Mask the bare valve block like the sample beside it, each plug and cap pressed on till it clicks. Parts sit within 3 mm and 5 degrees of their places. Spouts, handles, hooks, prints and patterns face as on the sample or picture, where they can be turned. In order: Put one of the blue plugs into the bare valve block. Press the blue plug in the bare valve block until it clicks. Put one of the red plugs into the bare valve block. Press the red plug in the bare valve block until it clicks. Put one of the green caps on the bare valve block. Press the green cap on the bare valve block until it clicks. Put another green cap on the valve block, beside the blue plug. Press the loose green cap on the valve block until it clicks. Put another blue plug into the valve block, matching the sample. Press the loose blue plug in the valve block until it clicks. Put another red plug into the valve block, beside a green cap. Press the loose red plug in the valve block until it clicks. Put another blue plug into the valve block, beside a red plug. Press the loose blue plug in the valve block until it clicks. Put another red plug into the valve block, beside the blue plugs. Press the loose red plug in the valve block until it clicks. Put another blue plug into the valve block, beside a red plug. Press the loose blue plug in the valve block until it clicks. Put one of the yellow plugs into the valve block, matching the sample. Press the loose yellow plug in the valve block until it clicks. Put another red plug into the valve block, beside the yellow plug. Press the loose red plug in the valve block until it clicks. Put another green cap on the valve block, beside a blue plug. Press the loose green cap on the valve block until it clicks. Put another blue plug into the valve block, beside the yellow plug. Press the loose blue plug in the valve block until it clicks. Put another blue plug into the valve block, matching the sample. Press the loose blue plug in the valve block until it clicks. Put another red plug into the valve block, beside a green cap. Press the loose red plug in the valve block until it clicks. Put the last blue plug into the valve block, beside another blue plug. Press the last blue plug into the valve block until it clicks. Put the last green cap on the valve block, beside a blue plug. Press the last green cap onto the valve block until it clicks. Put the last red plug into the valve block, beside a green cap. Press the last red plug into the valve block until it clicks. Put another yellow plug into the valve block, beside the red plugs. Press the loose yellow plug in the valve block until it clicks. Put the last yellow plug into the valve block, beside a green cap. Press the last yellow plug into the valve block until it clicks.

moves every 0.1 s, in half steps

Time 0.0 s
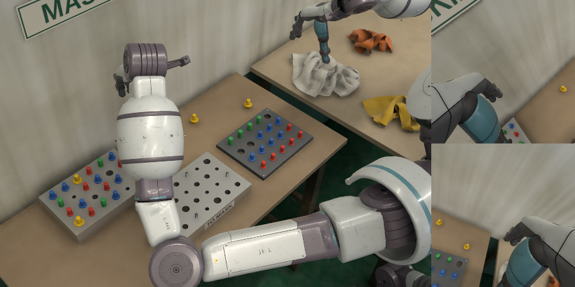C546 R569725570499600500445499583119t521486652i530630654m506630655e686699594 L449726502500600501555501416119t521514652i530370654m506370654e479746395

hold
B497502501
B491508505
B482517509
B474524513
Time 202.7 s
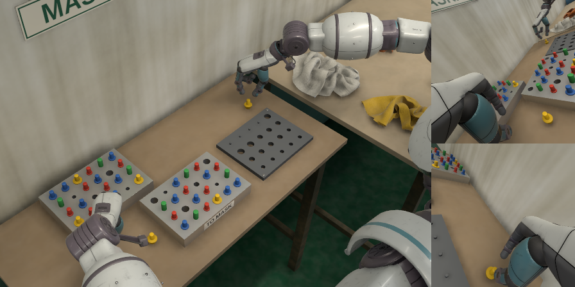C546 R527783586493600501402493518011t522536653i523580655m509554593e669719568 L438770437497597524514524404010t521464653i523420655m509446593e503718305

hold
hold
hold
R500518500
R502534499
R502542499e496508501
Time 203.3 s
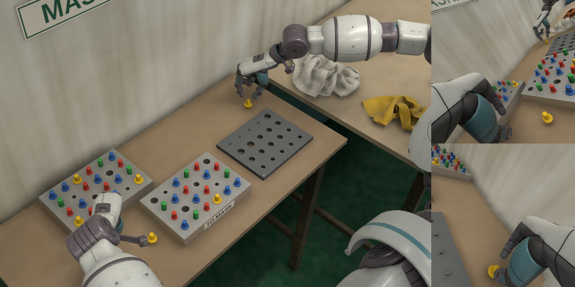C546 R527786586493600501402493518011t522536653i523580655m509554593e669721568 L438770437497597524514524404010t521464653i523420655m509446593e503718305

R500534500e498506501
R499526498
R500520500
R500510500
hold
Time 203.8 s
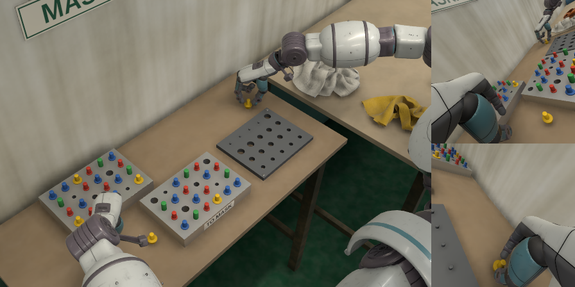C546 R527793586493600501402493518011t522536653i523580655m509554593e668723568 L438770437497597524514524404010t521464653i523420655m509446593e503718305

hold
hold
Rt500503500i501495500
Rt500504500i501494500
Rt500504500i501494500
Rt500504500i501494500
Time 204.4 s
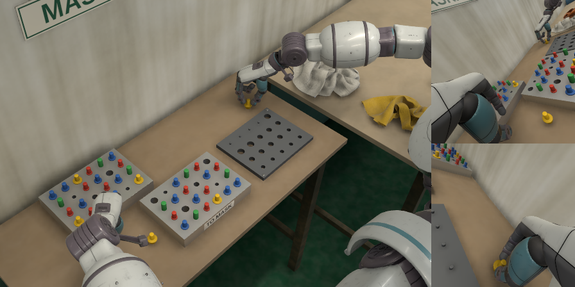C546 R527793586493600501402493518004t522540653i524574655m509554593e668723568 L438770437497597524514524404010t521464653i523420655m509446593e503718305

Rt499504500i500494500
Rt499504500i500494500
Rt500501500i500497499
Rt501504499i501494498m500500497
Rt501505498i501495498m500499496
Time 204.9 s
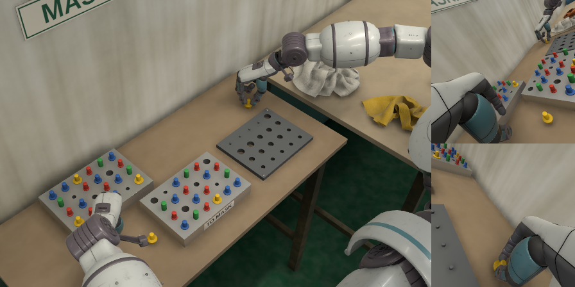C546 R527793586493600501402493518001t521541654i524571655m509554592e668723568 L438770437497597524514524404010t521464653i523420655m509446593e503718305

Rt501507498i501493498
R500496500m500500496
R500488500m500500496
R500474500
R500460500m500500497
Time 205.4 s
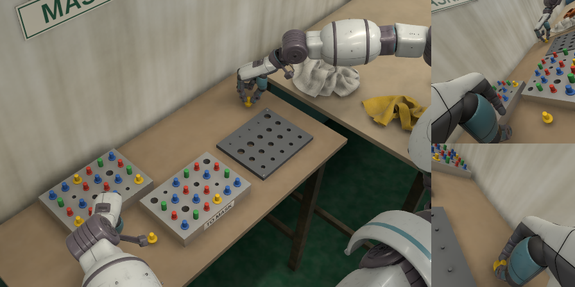C546 R527789586492600501402492518000t521541653i524570655m509554586e669722568 L438770437497597524514524404010t521464653i523420655m509446593e503718305

R496444491
R487430474e490458494
R476430448m500501498
R465446422
R456470404501500498500
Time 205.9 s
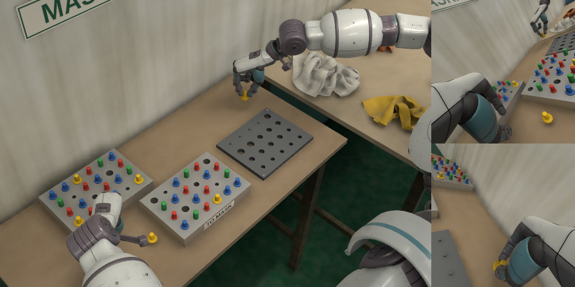C546 R522774573493600501402493518001t521541653i524570655m509555583e666713567 L438770437497597524514524404010t521464653i523420655m509446593e503718305

R450486397e451468488
R450496397e447472487
R452500397e446472485
R452500397e444476484
R451500395e440484483
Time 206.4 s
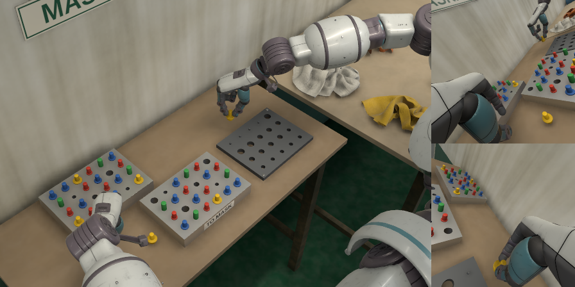C546 R509773547493600501402493518001t521541653i524570655m509555583e652706563 L438770437497597524514524404010t521464653i523420655m509446593e503718305

R452500397e437482480
R452498397e434480476
R453500399e433482474
R453502399e431490473
R457510408e433496472
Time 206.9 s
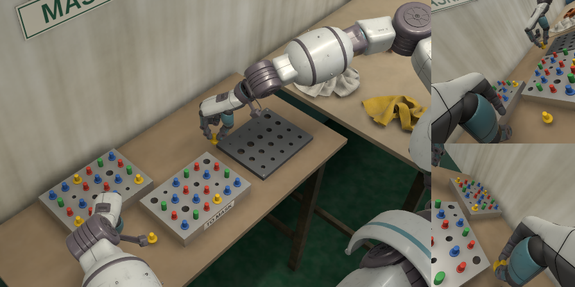C546 R497773520494600501402493518001t521541653i524570655m509555583e634702557 L438770437496597524514524404010t521464653i523420655m509446593e503718305

R466520426e444504477
R479530452e461510486
R492532477
R499526496499500502500
hold
